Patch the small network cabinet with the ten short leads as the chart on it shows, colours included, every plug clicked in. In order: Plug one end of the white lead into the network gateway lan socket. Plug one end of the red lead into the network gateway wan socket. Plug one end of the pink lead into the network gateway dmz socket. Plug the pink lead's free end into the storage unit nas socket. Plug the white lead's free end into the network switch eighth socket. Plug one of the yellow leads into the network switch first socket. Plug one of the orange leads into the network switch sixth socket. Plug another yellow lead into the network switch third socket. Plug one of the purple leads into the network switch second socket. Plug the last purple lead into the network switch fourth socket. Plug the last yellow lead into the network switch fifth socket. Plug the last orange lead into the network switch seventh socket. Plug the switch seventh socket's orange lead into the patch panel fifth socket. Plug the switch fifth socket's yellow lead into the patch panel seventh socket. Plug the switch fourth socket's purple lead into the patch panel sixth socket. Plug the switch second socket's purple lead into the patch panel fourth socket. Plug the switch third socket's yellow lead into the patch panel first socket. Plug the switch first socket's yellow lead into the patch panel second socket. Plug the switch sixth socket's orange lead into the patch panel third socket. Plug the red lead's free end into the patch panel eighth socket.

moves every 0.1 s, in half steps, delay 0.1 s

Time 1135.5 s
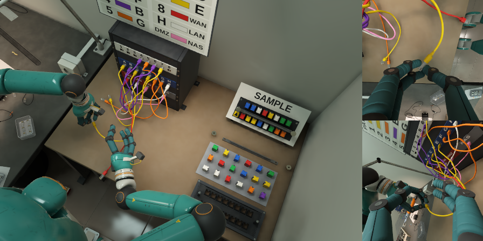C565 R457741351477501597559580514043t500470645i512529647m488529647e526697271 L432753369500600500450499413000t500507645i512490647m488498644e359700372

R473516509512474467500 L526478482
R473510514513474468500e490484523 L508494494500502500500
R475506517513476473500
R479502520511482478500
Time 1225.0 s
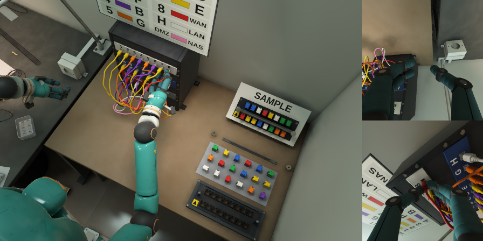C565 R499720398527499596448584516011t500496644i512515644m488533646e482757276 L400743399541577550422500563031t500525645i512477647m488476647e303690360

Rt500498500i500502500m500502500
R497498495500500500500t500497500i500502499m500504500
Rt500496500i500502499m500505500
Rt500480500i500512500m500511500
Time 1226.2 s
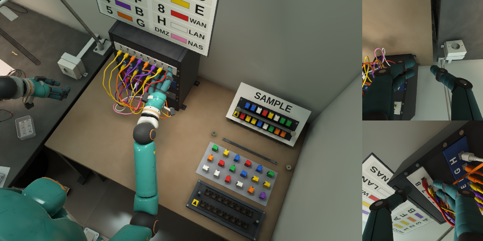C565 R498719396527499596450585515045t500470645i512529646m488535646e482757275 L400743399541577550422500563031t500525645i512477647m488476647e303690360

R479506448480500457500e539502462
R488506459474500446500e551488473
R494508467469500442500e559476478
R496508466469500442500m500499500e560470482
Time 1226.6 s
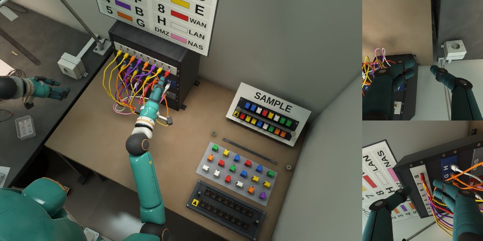C565 R494721385529508595488599496042t500470645i512529646m488530646e493756267 L400743399541577550423500563031t500525645i512477647m488476647e303690360

R502504461472500442500e561466479
R508506460472500447500e558466477
R507500474482498466500e536476486
Re513490495
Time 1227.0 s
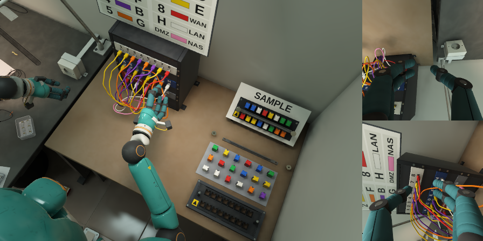C565 R495721377533514593524595478042t500470645i512529646m488529646e504749263 L400743399541577550422500563031t500525645i512477647m488476647e303690360

hold
R501500502500500500500
R502500495499500498500
R506502468496500493500
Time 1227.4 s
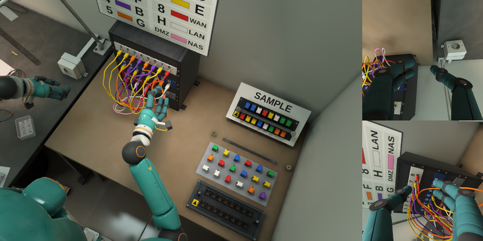C565 R495722377533514593525594477042t500470645i512529646m488529646e505749262 L400743399541577550422500563031t500525645i512477647m488476647e303690360

R510502438495500491500e541480449
R510502420507500514500e533498424
R507504415520500543500e496532410
R504508417527502556500
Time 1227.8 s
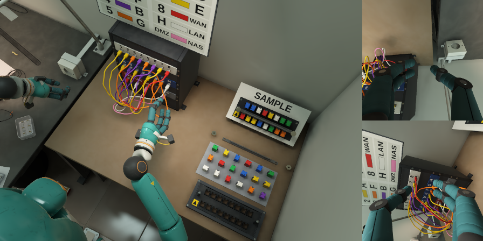C565 R497723361531513594514597482042t500470645i512529646m488529646e509751247 L400743399541577550423500563031t500525645i512477647m488476647e303690360

R501506425526502559500
R510516450512506562500
R522520473497508563500
R527522483488510563500e488508506
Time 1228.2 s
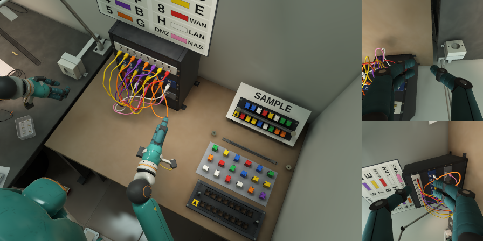C565 R499726349528517594468594492042t500470645i512529646m488529646e503758235 L400743398541577550422500563031t500525645i512477647m488476647e303690360

R526524484485512562500
R522524482485516562500
R524524481484520560500
R526522484483522558500
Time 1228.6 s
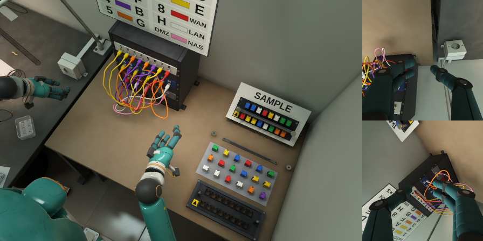C565 R504731345526537589432572490042t500470645i512529646m488529646e501759238 L400743399541577550422500563031t500525645i512477647m488476647e303690360

R528524488482526557500e488504542
R528526490483530554500e487504548
R529526491482532552500e488500549
R529526491481534550500
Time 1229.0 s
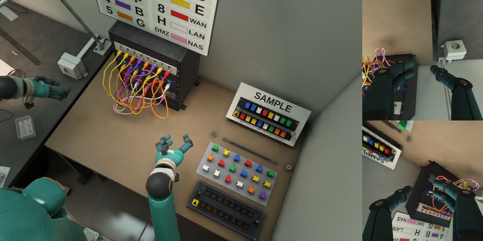C565 R510737342522558578407536500042t500470645i512529646m488529646e498760246 L400743399541577550422500563031t500525645i512477647m488476647e303690360

R529522491480536549500
R525524491481534542500
R519518492485528532500e504488525
R512510496493516517500e507492510
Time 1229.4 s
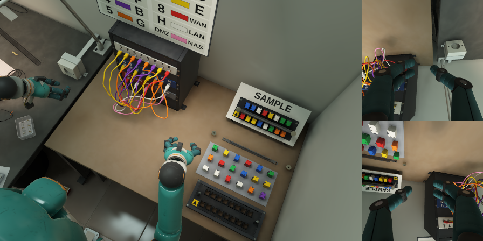C565 R515743340517574564402504522042t500470645i512529646m488529646e497758256 L400743399541577550422500563031t500525645i512477647m488476647e303690360

R506502499497506504500
hold
hold
hold
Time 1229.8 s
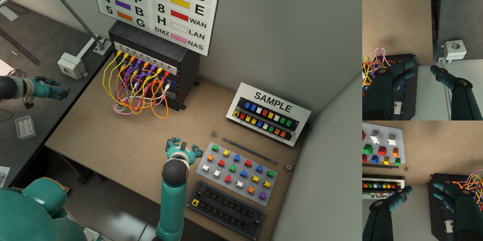C565 R516743339517577562404500527042t500470645i512529646m488529646e498757257 L400743399541577550422500563031t500525645i512477647m488476647e303690360

hold
hold
hold
hold
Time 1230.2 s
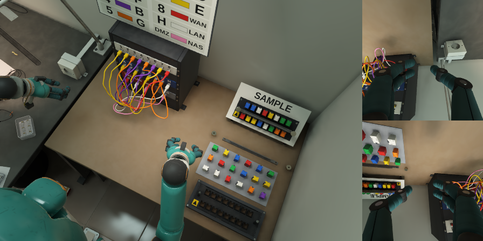C565 R516743339517577562404500526042t500470645i512529646m488529646e498757257 L400743399541577550422500563031t500525645i512477647m488476647e303690360

hold
hold
hold
hold
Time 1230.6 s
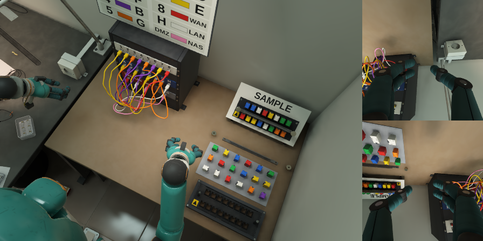C565 R516743339517577562404500526042t500470645i512529646m488529646e498757257 L400743399541577550422500563031t500525645i512477647m488476647e303690360

done
